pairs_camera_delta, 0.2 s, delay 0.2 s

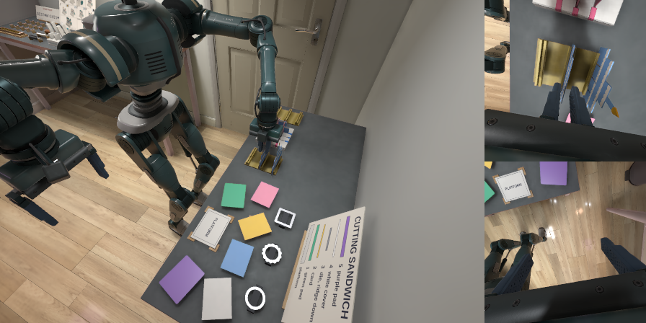R -326 65 452, 0 67 75, -43 67 -60, 110. L 84 -47 882, 0 67 74, 91 32 -28, 16. Base. Camera 1513, 0 -67 -75

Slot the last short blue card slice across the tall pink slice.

R: position x=+0 y=+0 z=+0 | L: position x=+0 y=+8 z=+8 rotation rx=-0.1 ry=+0.2 rz=+0.1 grip=-3
